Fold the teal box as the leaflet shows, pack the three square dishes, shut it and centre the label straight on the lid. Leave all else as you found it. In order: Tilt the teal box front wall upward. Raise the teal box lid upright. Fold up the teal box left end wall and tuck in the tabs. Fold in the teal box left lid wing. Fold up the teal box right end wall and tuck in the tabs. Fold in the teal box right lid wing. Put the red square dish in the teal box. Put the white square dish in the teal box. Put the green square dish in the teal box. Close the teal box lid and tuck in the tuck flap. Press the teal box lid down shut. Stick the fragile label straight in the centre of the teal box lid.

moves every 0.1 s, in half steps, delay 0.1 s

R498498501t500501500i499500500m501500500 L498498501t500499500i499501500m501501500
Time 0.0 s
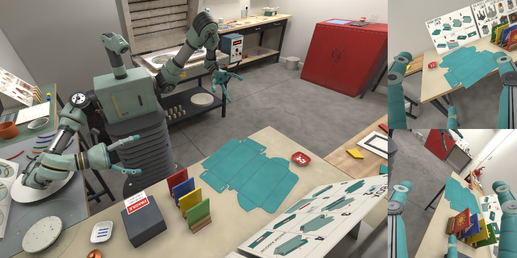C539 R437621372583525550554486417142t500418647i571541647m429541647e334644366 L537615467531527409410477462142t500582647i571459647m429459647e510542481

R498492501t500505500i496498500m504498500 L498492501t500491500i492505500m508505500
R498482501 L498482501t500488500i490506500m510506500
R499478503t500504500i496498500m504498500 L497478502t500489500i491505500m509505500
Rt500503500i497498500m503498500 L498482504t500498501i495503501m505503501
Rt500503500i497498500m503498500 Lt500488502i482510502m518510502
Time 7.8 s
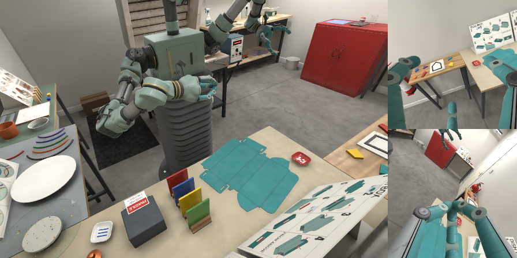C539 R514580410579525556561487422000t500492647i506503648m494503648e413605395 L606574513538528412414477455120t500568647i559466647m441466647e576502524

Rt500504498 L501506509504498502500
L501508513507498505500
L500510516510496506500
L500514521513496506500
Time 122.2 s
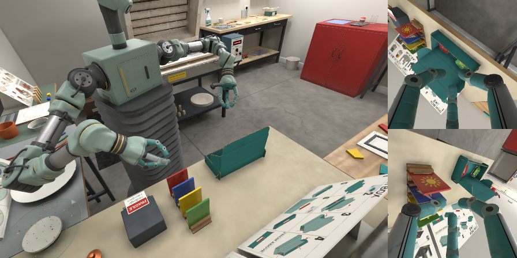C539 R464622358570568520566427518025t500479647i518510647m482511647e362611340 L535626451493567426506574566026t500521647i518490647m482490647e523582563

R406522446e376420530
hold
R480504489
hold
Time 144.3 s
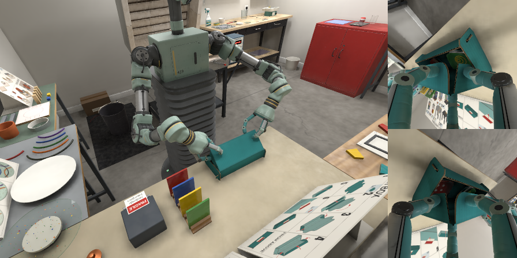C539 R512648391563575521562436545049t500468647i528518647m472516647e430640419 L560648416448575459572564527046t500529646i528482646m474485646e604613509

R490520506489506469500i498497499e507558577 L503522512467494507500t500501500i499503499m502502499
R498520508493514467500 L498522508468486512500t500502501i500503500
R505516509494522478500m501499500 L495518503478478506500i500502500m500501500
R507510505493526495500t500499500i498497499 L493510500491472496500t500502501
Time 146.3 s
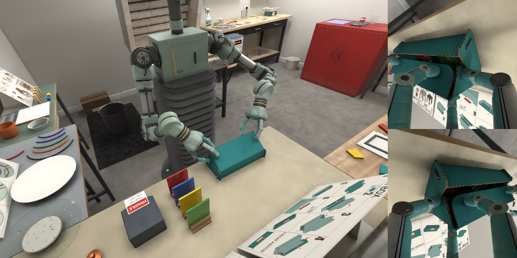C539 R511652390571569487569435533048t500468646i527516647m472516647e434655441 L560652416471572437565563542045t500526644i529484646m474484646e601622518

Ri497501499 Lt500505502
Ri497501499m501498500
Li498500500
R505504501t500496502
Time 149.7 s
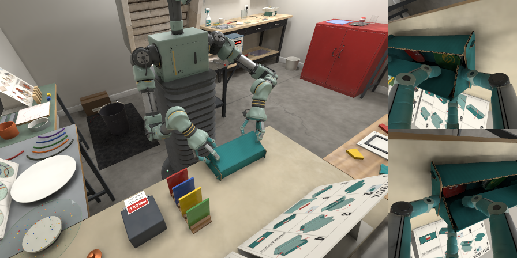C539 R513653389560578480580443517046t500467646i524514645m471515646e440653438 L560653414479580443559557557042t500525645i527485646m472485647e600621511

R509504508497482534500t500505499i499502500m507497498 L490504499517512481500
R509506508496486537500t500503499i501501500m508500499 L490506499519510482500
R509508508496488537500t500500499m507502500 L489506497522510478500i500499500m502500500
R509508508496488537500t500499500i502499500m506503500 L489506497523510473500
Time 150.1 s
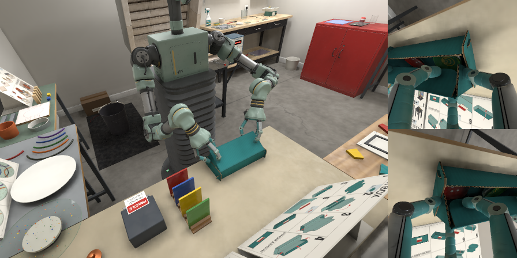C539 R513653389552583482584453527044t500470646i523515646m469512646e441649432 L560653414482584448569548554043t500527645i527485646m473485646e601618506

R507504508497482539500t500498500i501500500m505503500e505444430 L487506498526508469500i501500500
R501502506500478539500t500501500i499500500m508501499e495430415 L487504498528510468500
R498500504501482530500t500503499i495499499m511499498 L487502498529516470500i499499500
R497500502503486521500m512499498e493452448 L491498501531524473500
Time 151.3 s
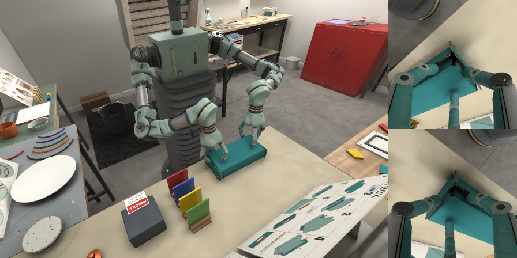C539 R514654390511599496582493557053t500468647i533518648m468512647e443622406 L559654415497600491591506540053t500531646i533483648m467486647e595602481

R496504505516504535500i493498499m508506500 L496504505533498497500m508498499
R495496503i499499500 L496496505i499500500m506498499
R495484503i502499500m502502500 L498482504i501500500
R496466505502500503500 L498464504
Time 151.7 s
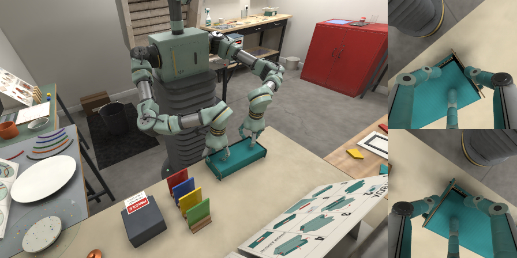C539 R513655391492599506583504556045t500468647i525517646m476518646e450610401 L559655416499599510591497541046t500532646i526485646m474484646e590597473

R497448502m498500500e501444478 L499446503i501500501m498500501
R498454501m496498500 L499454503m497501501
R498470501m496497500 Lm497501500
Rm497498500 Lm498501500
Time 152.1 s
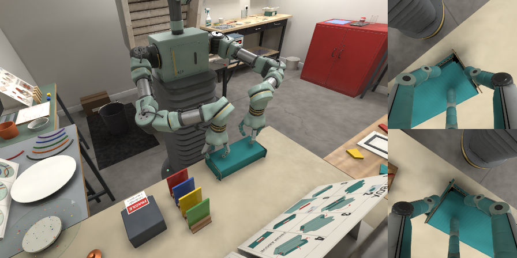C539 R513649391490599506583505556047t500468647i528516646m476518646e450603398 L558649416499599511591496541047t500532646i527484647m475483646e591593472

hold
hold
R498476504 L499476503
R498458504 L498458504
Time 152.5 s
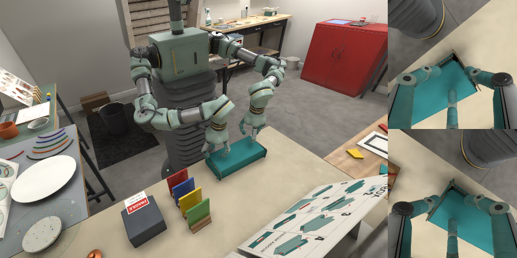C539 R513648391490599507583505556048t500468647i528516646m473516647e450602397 L558648416499599512591496541047t500532646i527484647m473484646e591592472

R498456504499500498500 L498456504
hold
R499486503
hold
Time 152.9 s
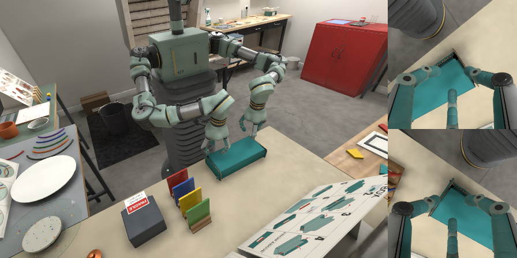C539 R513643391490599506583504556048t500468647i528516646m473516647e450597396 L558643417499599511591496541047t500532646i527484647m473484646e592588472

hold
hold
R497510495507504492500 L509510499495496507500
R496524486511508482500 L517524497491492517500
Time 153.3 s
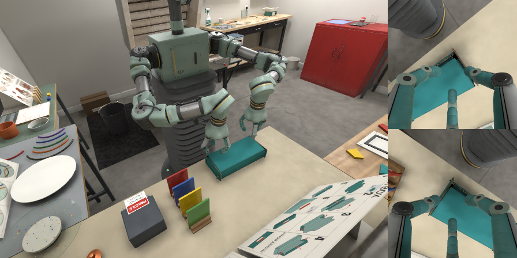C539 R513643391491599506583504556048t500468647i528516646m473516647e450597396 L558643416499599512591496541047t500532646i527484647m473484646e592587472

R494540478515512475500 L527538494486488524500
R495544475516514472500 L527544491484486528500
R494546473516514472500e472580528 L530546492484486528500
R493544476515512470500 L527546494482488529500
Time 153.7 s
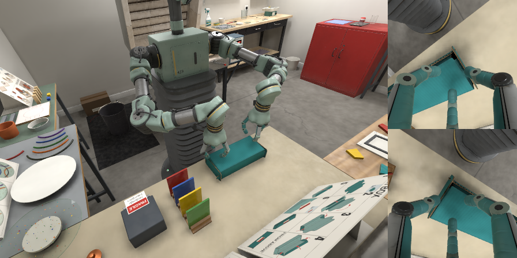C539 R513647389501599513585492552048t500468647i528516646m473516647e446605398 L561647415488599506589508545047t500532646i527484647m473484646e595594477

R493538483512510465500 L522538499477490527500
R491530492508506458500 L514530504468494528500
R488522500505504453500 L507522508462496529500
R488518503502502452500 L503518510460498528500
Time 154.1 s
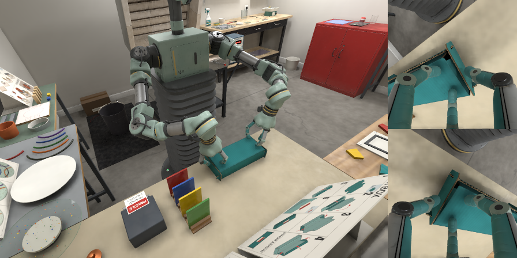C539 R513654386519596520585473546048t500468647i528516646m473516647e440617402 L564654414473596494584526548047t500532646i528484647m473484646e598604486

R496512505501502462500 L496512505468498521500i500500499
R503506505500502477500 L490508499
R511502507502502487500 L482502492489500509500
R514500508502500492500 L479500491
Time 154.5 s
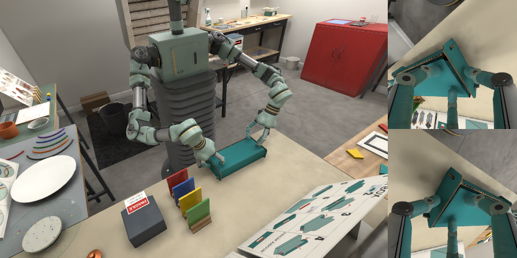C539 R513656386540589521578455544048t500468647i528516646m473516647e432627408 L564656414462590477579544543047t500532646i527484646m473484646e600613496

R515500510503500494500 L476500491497500506500
R515500510500500496500i500500501 L477500492497500502500i501499501
R511500512487502498500t500501500 L478502494493500492500e486516492
R508502514476502502500 L480504498490498478500
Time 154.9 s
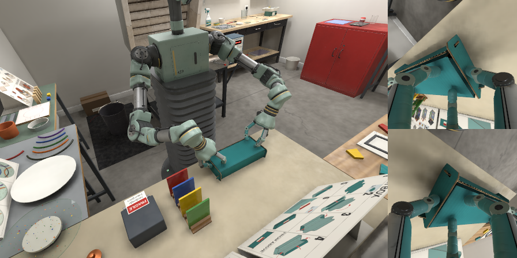C539 R515656387543588522576452543049t500466647i527516646m473516647e433628409 L562656413460588475577547542049t500534647i528484646m473484646e599614496

R505506513464502505500t500504499e505526520 L484506500485498467500t500497500
R504508511462502506500t500505499i501500500 L485506502483498463500t500496500i500501500
R506506510470502504500t500506499 L488506500487498473500t500495500
R503506505483500503500i502500501 L493506500
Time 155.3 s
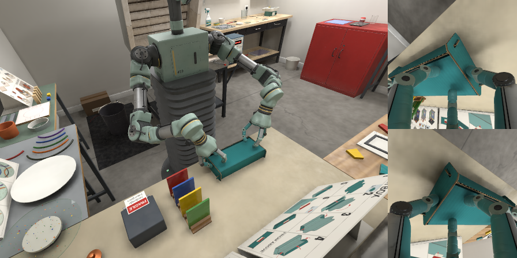C539 R515656388541591508578460549049t500465647i526516646m473516647e433630411 L560656413472591469583539540050t500535647i528483646m473484646e598615496

R502506499502500499500t500507498i503500502 L499506498501500502500t500493498
R497504495516498500500t500508498 L506506499508502514500t500492498i501501502
R492504491527498498500t500508498i504499503 L512504500512502525500t500491498
R490500490530498496500t500508498 L515500503514502529500
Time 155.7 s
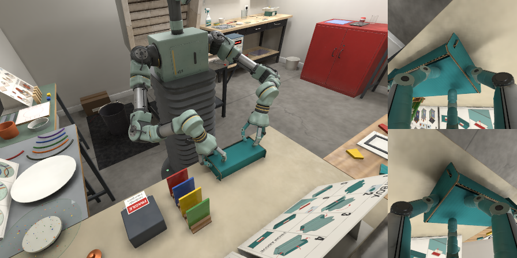C539 R515656388541591505578463550049t500466647i526517646m473516647e433631411 L560656413475591468584537540050t500535647i527483645m473484646e598616496

R484496488532498495500i504497502 L518496508514502529500t500493498i501504501
R481490488530500496500 L519490510512502528500
R483478491521500497500i502497500 L515476510i501503500
R488462495t500499500i499499499 L508460507504500511500t500502501i499500500
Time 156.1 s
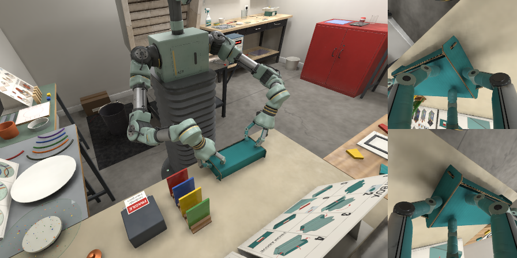C539 R514657386542589519577455545047t500471646i529517648m473516647e432628409 L563657413463589475579545542046t500528646i528484647m473484646e599614497

R493434500t500496501i498500499 L503434505t500505501
R497416502t500495501i498501499e504452470 L499416503t500505501i499499499
R497426499 L499428503
R498454501
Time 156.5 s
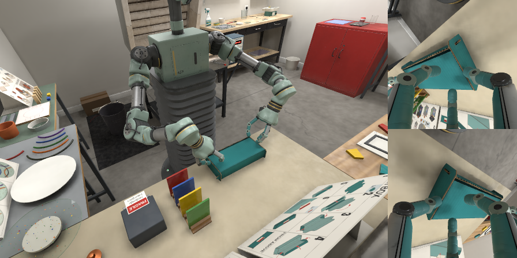C539 R512649385543587525576451541047t500470646i529515647m473516647e431623405 L564649414457587477576549543047t500531646i528485647m473484646e601610496

hold
R499492503 L498492501
hold
hold
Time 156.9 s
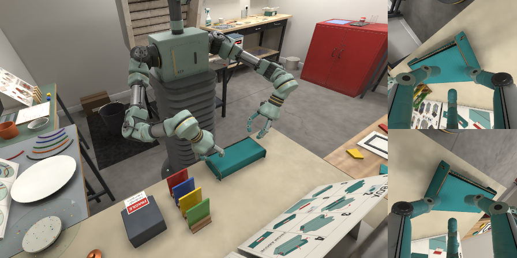C539 R512644385542587525577451541047t500468646i528516647m473516647e431620403 L564644414457587477576549543047t500532646i528485646m473484646e602606496

hold
hold
R461484509500512493500t500507501i492496500m507496500
R425470514503526485500t500502500i496498499m504498499
R391458519504540479500t500511496i484491493m515491494
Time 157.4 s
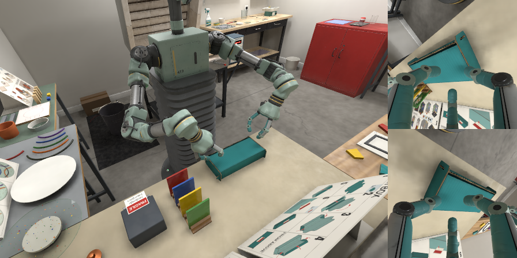C539 R510643386544586524577450540041t500472647i525514647m475515647e430620403 L564644414457587477576549543047t500532646i528485646m473484646e602606496

R377454523505544476500t500505500i495497500m504497500e350524545
R375452524505546476500t500502501i499499501e351520554
R376454526505544476500t500500502i502501503m499501503e355516565
R379454526505544476500t500505499i494497498m506497498
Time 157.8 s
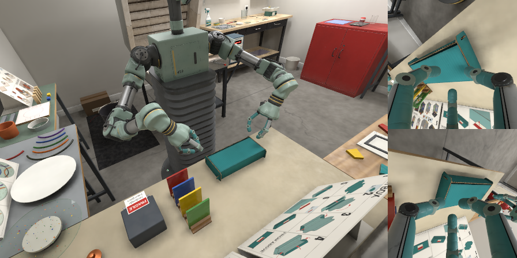C539 R492636388559580513577440520028t500477646i518511646m481511646e407623409 L564643414457587477576549543047t500532646i528485646m473484646e602606496

R381454525505544476500t500515493i481489490m519489490
R381452525505546476500t500502499i497499499m503498499e364496593
R385454525503544477500t500496502i506504503m494503503e378494596
R414466520502532483500
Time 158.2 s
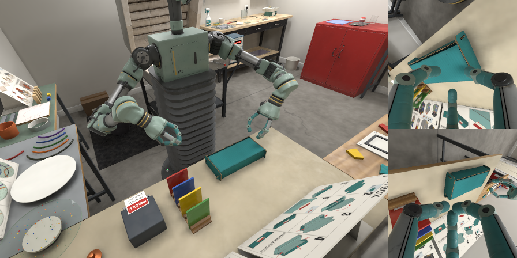C539 R474629391570571499571430500009t500484643i509505642m491505642e384623422 L564643414457587477576549543047t500532646i528485646m473484646e602606496

Rt500497502
Ri503501501
hold
hold
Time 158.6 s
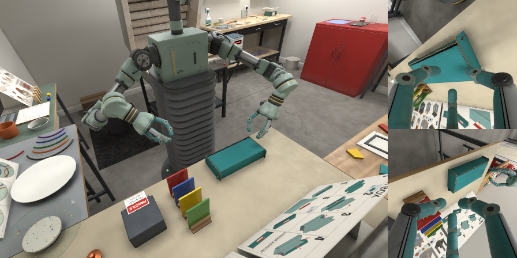C539 R466626393574567492566426493025t500479646i518510646m483510646e373623431 L564643414457587477576549543047t500532646i528485646m473484646e602606495

hold
B500500501
B498500509
R499496503 B494500524
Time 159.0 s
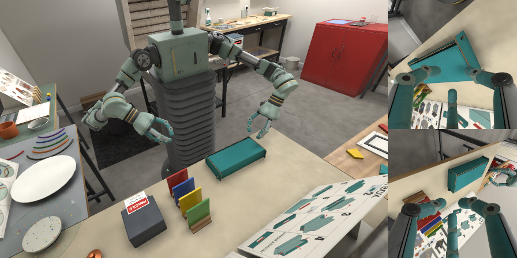C539 R466626393574567492566426493025t500479646i518510646m482510646e373623431 L564643414457587477576549543047t500532646i528485646m473484646e602606495

B489501542
B486501556
B483501566
B482500572
